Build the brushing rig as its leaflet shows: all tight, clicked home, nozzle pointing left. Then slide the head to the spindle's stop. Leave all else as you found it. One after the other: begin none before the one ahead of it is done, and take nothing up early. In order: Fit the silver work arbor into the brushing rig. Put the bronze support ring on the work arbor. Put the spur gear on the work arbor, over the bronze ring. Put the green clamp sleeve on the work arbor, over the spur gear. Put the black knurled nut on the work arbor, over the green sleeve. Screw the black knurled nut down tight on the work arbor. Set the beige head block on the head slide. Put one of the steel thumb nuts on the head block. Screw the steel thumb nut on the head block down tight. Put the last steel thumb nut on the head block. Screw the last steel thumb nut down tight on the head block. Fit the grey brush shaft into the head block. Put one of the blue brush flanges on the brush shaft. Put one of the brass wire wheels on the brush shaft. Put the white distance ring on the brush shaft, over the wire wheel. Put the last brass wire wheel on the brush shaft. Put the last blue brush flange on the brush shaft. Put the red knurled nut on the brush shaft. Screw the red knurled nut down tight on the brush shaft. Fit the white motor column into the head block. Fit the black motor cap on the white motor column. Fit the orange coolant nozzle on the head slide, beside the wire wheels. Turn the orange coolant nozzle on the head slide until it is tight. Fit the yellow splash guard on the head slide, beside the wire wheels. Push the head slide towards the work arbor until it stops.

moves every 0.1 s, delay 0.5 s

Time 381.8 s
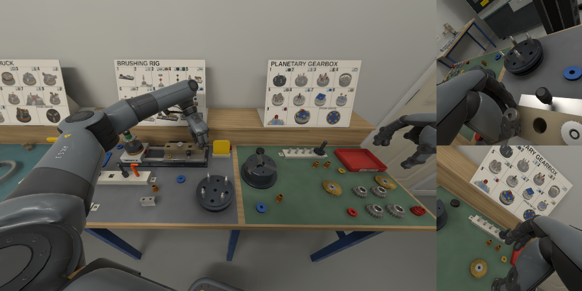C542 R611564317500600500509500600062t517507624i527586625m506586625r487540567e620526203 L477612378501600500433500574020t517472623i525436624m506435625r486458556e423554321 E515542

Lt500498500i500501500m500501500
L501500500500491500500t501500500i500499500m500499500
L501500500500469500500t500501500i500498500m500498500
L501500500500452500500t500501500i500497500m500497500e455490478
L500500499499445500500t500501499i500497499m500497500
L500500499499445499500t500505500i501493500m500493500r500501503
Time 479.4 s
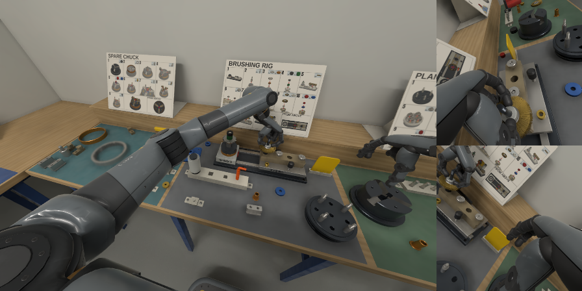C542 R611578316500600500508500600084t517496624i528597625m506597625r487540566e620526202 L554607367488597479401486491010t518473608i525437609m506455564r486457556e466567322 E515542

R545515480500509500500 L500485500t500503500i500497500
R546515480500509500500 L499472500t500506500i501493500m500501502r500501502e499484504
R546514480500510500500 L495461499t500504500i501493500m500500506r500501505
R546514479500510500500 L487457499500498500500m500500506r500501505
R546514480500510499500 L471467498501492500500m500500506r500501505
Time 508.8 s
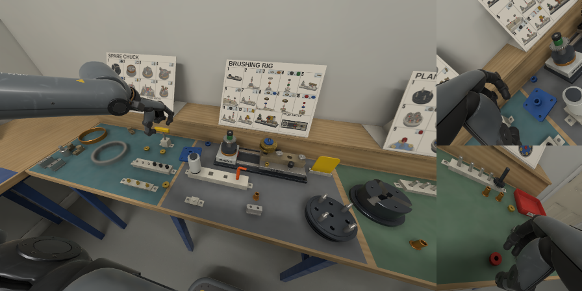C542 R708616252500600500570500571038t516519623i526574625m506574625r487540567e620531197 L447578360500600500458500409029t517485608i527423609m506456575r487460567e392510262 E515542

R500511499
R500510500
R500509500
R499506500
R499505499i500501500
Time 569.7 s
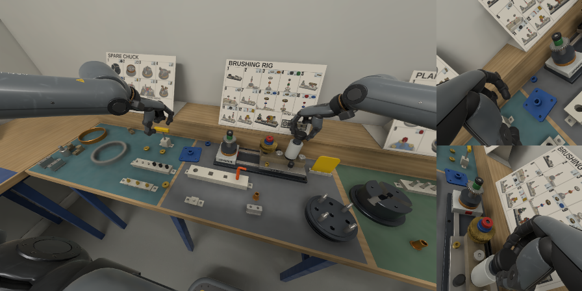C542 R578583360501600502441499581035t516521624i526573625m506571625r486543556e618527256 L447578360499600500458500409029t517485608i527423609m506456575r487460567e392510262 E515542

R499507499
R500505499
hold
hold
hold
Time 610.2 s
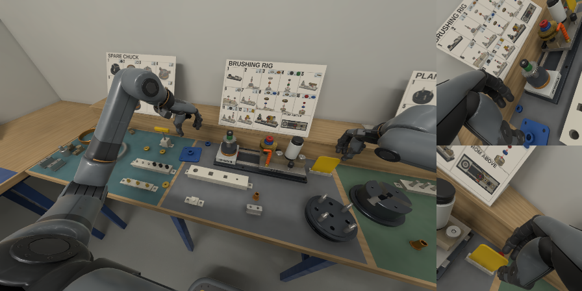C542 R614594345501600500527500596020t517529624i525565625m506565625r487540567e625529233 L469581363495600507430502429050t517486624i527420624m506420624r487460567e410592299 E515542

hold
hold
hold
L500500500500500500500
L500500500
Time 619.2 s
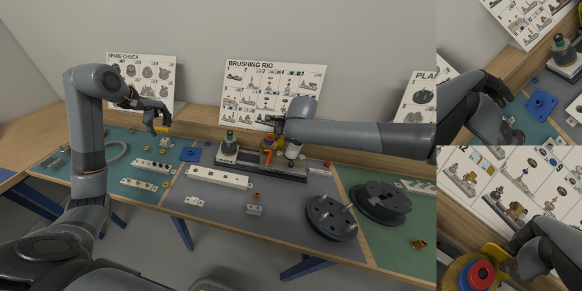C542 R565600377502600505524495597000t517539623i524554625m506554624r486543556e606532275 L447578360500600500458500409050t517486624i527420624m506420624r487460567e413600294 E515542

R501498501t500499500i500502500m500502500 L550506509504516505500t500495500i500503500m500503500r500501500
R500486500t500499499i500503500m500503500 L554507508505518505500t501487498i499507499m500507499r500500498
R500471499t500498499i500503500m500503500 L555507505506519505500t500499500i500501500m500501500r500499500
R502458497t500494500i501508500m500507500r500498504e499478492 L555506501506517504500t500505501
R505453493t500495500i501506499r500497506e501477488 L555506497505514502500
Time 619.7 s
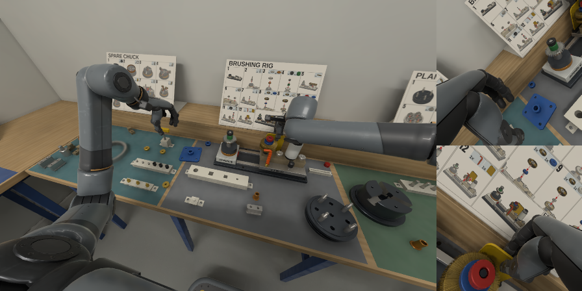C542 R565599377502600505524495597001t517537624i524554625m506554625r486543556e606532275 L455579362497600503450501413043t517482623i526422624m506422624r487460566e414600296 E515542

R515463480499499500500r500497507 L555507492505514501500r500500501
R526479466498497500500r500499506 L554507488506515502500
R532490459499497500500r500500504 L554507484506516502500e524503504
R534497456499497500500 L553507481506517502500e524504503
R534500456498497500500r500500502 L552507480507517502500e522503502
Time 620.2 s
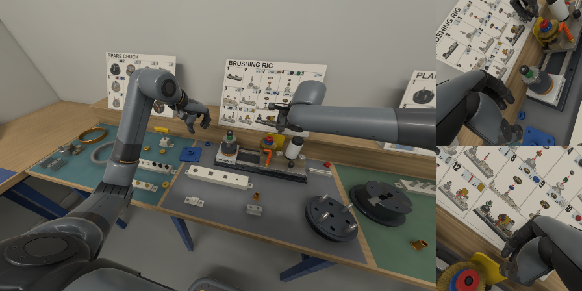C542 R565586376502600505524494597011t517533623i525561625m506560624r487542558e606527273 L484583365490599513426502433039t517480624i526424624m506424624r487459566e424598303 E515542

R534501457498496501500r500500501 L550507480507517501500
R535500458498496501500 L550507479507518500500
R537501459498497500500 L550508479507519500500
R537500459498497500500 L550508480507518499500
R536500457498497501500 L551508483507518499500
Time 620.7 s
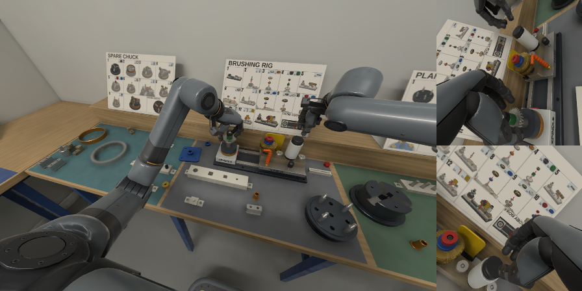C542 R580578357502600504520496598016t517531623i525563624m506563625r487540566e616522254 L512586359492596526409504458042t517483624i526424624m506424624r487459567e436599307 E515542

R532500456498497501500 L551508486507518498500
R528500457498497500500 L552508488507518498500
R522500464499497500500 L551510490508520497500e522494503
R515500473499498500500 L548513492508520497500e516491505
R507500486 L535517496505513498500e511494502
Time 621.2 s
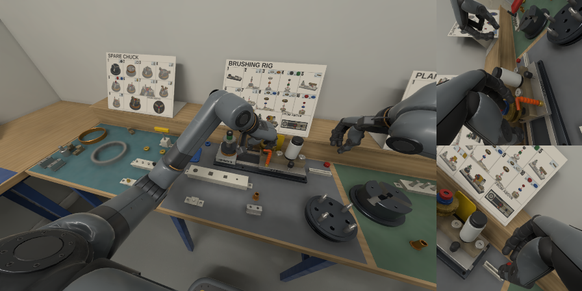C542 R599578335501600502513498599016t517531623i525563624m506563625r487540567e624525226 L540591348502592540401506490042t517483624i526424624m506424624r487459567e448600308 E515542

L521519499e506497500
L509513500
hold
hold
hold
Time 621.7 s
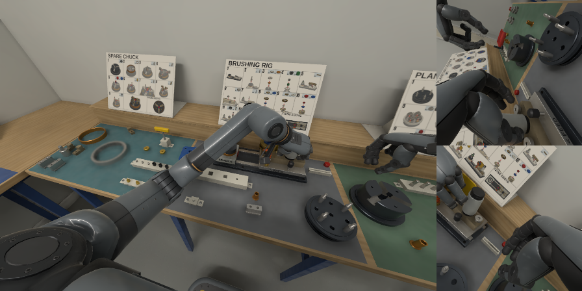C542 R610577317500600501509499600016t517531623i525563624m506563625r487540567e621529203 L565595343518586548403508523042t517483624i526424624m506424624r487459567e460596310 E515542

hold
R500500500 L501510503
L502519505
L503522506
L504519506e496499502
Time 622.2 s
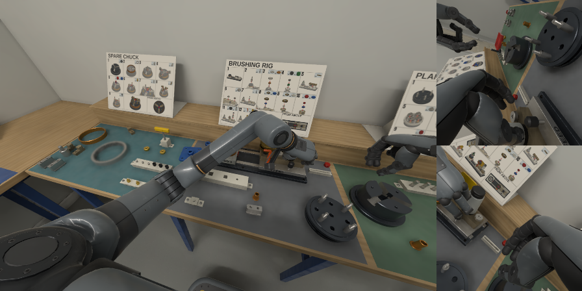C542 R611578316500600500509500600016t517531623i525563624m506563625r487540567e621529202 L571601342521585548404508527042t517483624i526424624m506424624r487459567e462596310 E515542

L503516506e495494506
L502514508e497496504
L503513508
L503512507t500495499i500502500m500502500
L502507504t500490499i499508500m500508500
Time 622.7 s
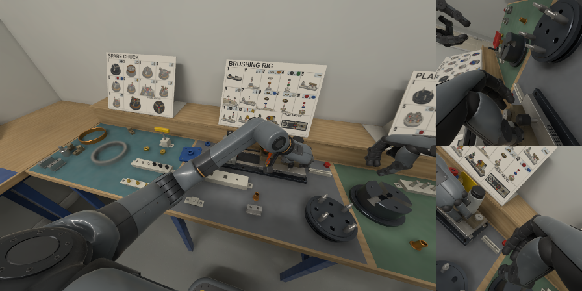C542 R611578316500600500509500600016t517531623i525563624m506563625r487540567e621529202 L573608344521585548404508527042t517483624i526424624m506424624r487459567e462598308 E515542

Lt500487499i499511500m500511500
Lt500489500i499511500m500511500
Lt500491500i499511500m500511500
Lt500501500i500501500m500501500
Lt501490496i500505498m500505497r500500498
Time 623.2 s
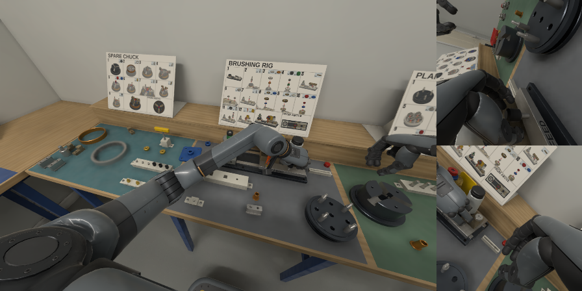C542 R611578316500600500509500600016t517531623i525563624m506563625r487540567e621529202 L574615348521585548404508527039t517480624i526425624m506425624r487459567e461596309 E515542

Lt503476490i499510495m500510494r500500497
L499500500t504469486i499515494m500515493
Lt504472487m500514493r500500497
Lt504471487i499518494m500517493r500500497
Lm500517492r500500497
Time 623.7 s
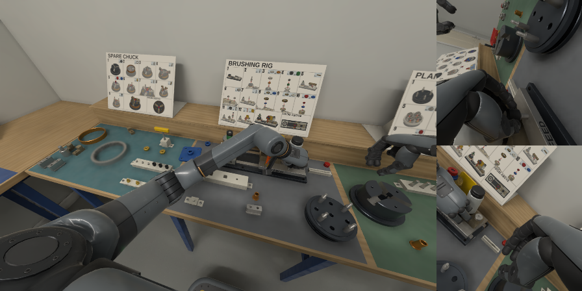C542 R611578316500600500509500600016t517531623i525563624m506563625r487540567e621529202 L574615348521585548404508528017t517469624i525436625m506436625r487459567e461596309 E515542

Lr500500497
L498499500r500500497
L491499502
L484499504m500517492r500499498
L477499505
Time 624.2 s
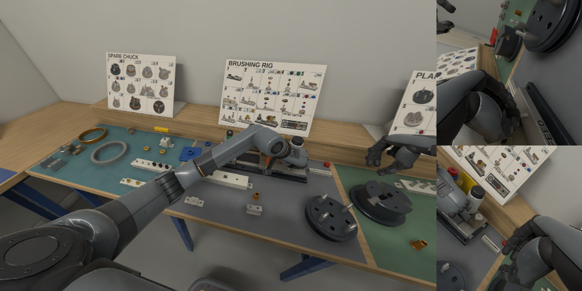C542 R611578316500600500509500600016t517531623i525563624m506563625r487540567e621529202 L574615348521585548404508527013t517466622i525437624m506436624r487459562e461597309 E515542

L473499506
R496498501 L472499507500499500500i498520492m500520490r500499499
R496498501 L472499507
L473499506
L474499506
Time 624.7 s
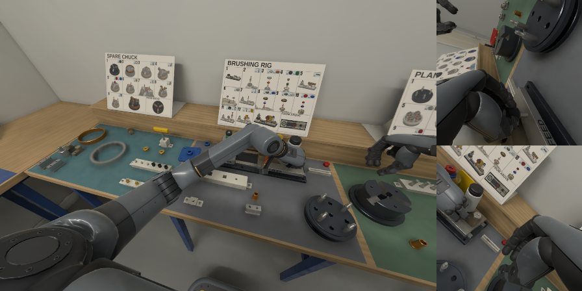C542 R611578316500600500509500600016t517531623i525563624m506563625r487540567e620529202 L571615349522585548404509528013t517464622i525435625m506435625r487459558e458597309 E515542

R498499499 L475499506
L475499506
R498499498 L478499505t503474488
L480499504
L483499504
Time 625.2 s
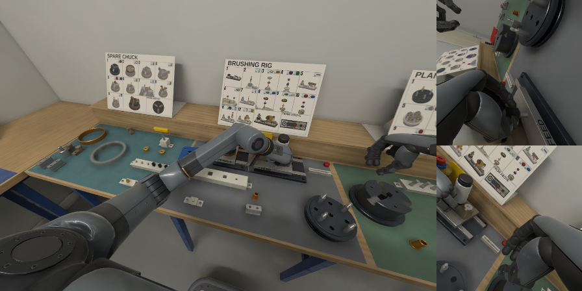C542 R611578316500600500509500600016t517531623i525563624m506563625r487540567e620529202 L560615352522585548404509527013t517464622i525435625m506434625r486458557e449599308 E515542

L485499503
L486499503
L487499503
L489499502
L490499502t504474487i498520493m500520491
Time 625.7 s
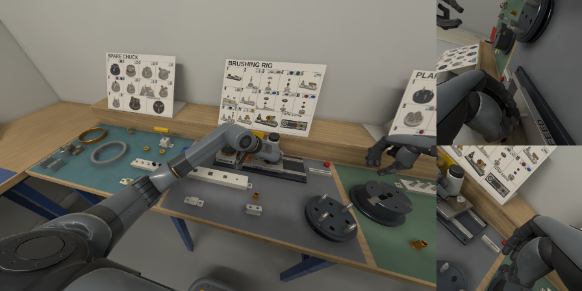C542 R611578316500600500509500600016t517531623i525563624m506563625r487540567e620529202 L551615354522585548404509527013t517464622i525435625m506434625r486458557e442600307 E515542

hold
L490499502
R496498501 Lt503480491i499516495m500516493
L492499502t501494498i500506499m500506498
L494499501500500501500t500502501i500501500m500501500
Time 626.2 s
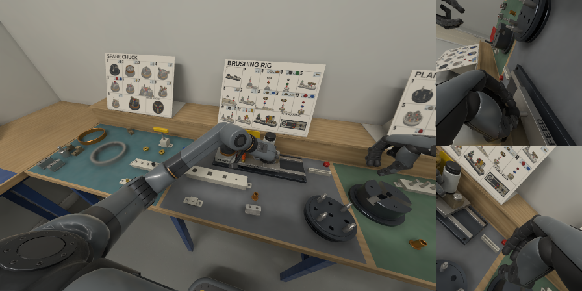C542 R611578316500600500509500600016t517531623i525563624m506563625r487540567e620529202 L548615355522585548404509527012t517462621i525434625m506433625r486458557e439600306 E515542

L496500501t500503501i500501500m500501500
R498499499 L500500500t499504501i500501499m500501499
L502501500t500504500i500501499m500501498
R500500499 L502499499t500509500i500498499m500498498r500501501
R501500499 L500492495t500515501i501492499m500493498r500501505
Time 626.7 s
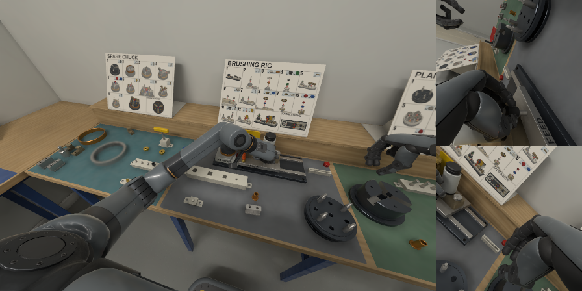C542 R611578316500600500509500600016t517531623i525563624m506563625r487540567e620529202 L547615355522585548404509527014t518460621i526431626m506430626r486458557e439600307 E515542

L497485490t500514502m500493499r500502506
R500499499 L495480488i500497500m500498500r500501506
L495479488t500505501i500502500m500502500r500501505
L495480489m500503500
L495484491r500500502
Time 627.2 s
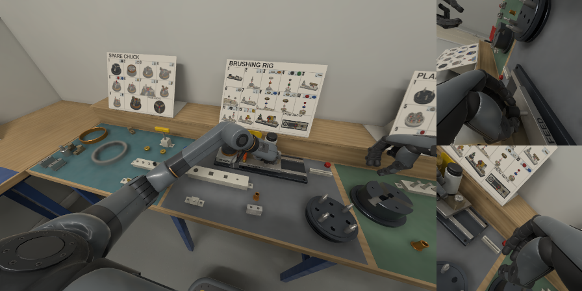C542 R611578316500600500509500600016t517531623i525563624m506563625r487540567e621529202 L549614354521585548404508527024t517468622i526428625m506427625r487458558e441600307 E515542

L497490494
R499500501 L499496498
L499500500
hold
hold
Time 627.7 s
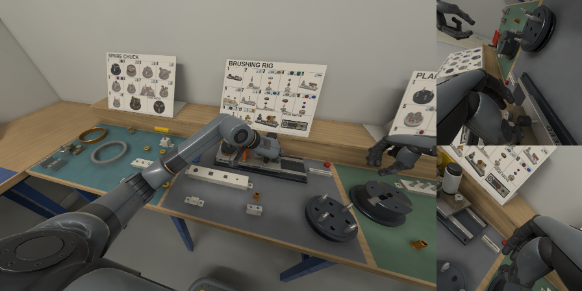C542 R611578316500600500509500600016t517531623i525563624m506563625r487540567e621529202 L547605349521585548404508527040t517481624i526424624m506424624r487460566e439598309 E515542

L500500500
L496494501500499500500t500506500i501495500m500495500
L490484503500498500500t500511500i501490500m500490500
L478479507497492500500
L464481512493483501500m500495500
L454485515491477502500t500502500
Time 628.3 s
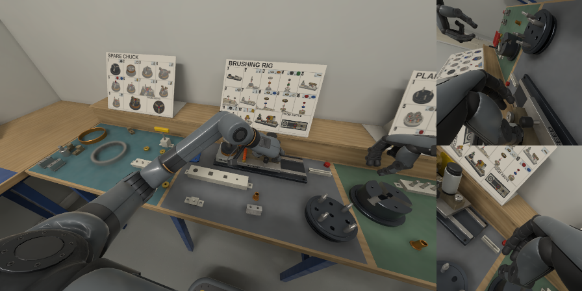C542 R611578316500600500509500600016t517531623i525563624m506563625r487540567e621529202 L546603347521585548404508527040t517481624i526425624m506424624r487460566e438597309 E515542

L451487518491476502500
L450488519491477502500
L451489521491478501500
L451489521491479500500
L450489519491479499500
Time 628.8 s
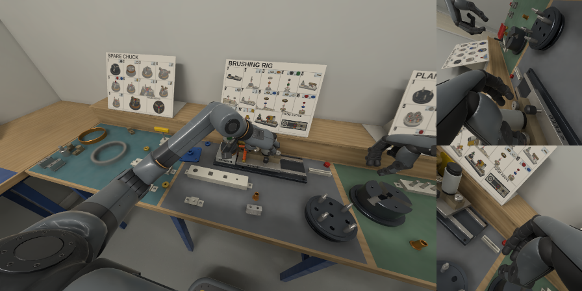C542 R611578316500600500509500600016t517531623i525563624m506563625r487540567e621529202 L536595350514587546401509514059t517491624i527415624m506415624r487460566e433595310 E515542

L449490515492479499500
L447490512492479498500
L446490507493480497500
L446490503493482497500
L447490499493482497500
